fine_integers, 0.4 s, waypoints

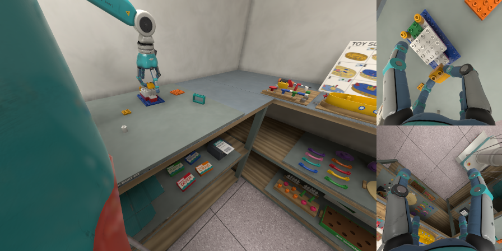R 456 -360 299, 0 0 -100, 1 100 0, 126, tips 0 -73 123, 72 0 123, 0 72 123, -72 0 123. L 353 631 108, 0 18 -98, 100 -1 0, 25, tips 0 19 121, 76 0 121, 0 -20 122, -75 0 122. Base. Head 52 34. Camera 131 69 274, 51 65 -57, 78 -62 0
45587,-35988,29936,-142,-31395,43,12610,0,-7263,12319,7243,0,12326,0,7247,12324,-7246,0,12324,35271,63073,10808,-21346,-21243,-1961,2471,0,1856,12140,7636,0,12131,0,-1955,12174,-7536,0,12178,0,0,0,9007,6019

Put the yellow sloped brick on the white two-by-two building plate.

45579,-35991,29936,-142,-31399,47,12610,0,-7253,12323,7235,0,12329,0,7235,12329,-7235,0,12329,35903,64070,9494,-22156,-20432,-2162,995,0,-807,10287,7568,0,12169,0,1815,9205,-7625,0,12180,7,0,0,8990,6021
